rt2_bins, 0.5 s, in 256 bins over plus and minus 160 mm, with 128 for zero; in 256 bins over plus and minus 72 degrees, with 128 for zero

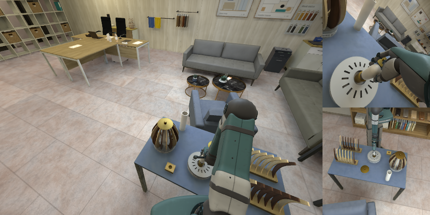R 439 -166 950, 0 0 -100, 90 -44 0, 8, tips -3 31 124, 33 63 125, 6 45 68. Base. Camera 24 168 1820, 75 -4 -66, -6 -100 0

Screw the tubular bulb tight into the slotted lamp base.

0 128 128 128 128 128 128 255 135 126 127 124 129 127 128 128 128 128 128 128
